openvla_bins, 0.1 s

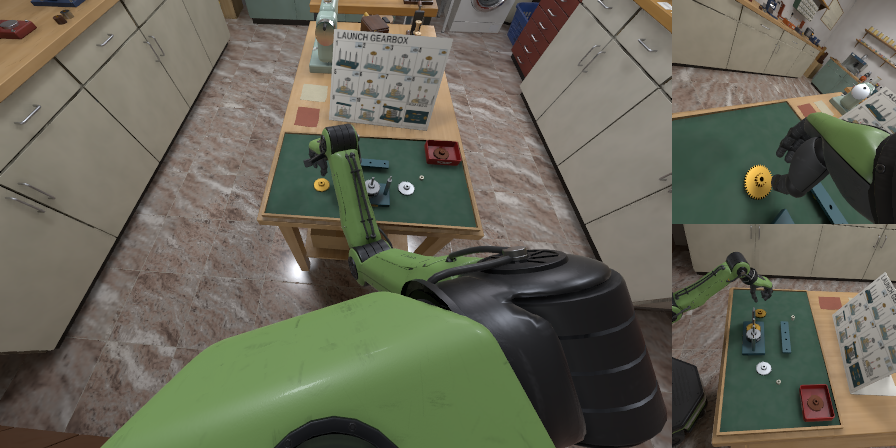R -50 -180 725, 0 45 89, -43 -81 41, 25, tips 15 27 124, 24 67 125, 7 67 125, -10 40 66. Base. Camera 670, 0 -45 -89

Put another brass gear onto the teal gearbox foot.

128 129 130 128 128 128 67 128 128 128 128 128 128 128 128 128 128 128 128 128 128 128
